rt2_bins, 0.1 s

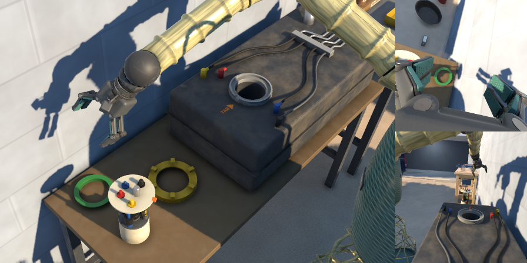R 901 108 394, 52 29 -81, 83 -40 39, 112. Base. Camera 372 867 1349, 20 -65 -73, -94 -35 5

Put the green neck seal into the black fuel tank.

0 127 122 125 122 134 125 0 128 128 128
